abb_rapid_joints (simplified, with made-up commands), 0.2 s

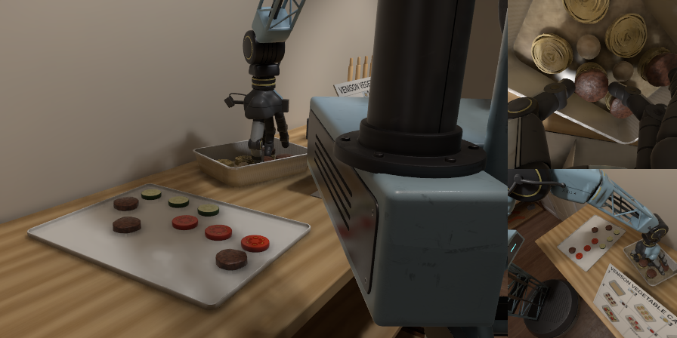R joints -18 61 1 74 -4 42 41, 847 254 56, 6 -2 -100, 94 -34 6, 47, tips 0 -37 175, 30 109 169, 0 34 178, -30 109 169. Torso joints 643. Camera -340 304 398, 95 -2 -31, -2 -100 2
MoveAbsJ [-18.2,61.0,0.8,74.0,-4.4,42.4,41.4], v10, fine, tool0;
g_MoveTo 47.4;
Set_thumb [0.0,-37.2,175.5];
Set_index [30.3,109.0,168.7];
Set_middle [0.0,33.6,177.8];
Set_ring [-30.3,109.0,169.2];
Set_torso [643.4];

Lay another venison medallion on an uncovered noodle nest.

MoveAbsJ [-18.2,61.1,0.8,74.1,-4.4,42.1,41.3], v20, fine, tool0;
g_MoveTo 32.7;
Set_thumb [0.0,-35.0,175.4];
Set_index [30.3,108.6,169.0];
Set_middle [0.0,28.9,177.2];
Set_ring [-30.3,108.9,169.3];
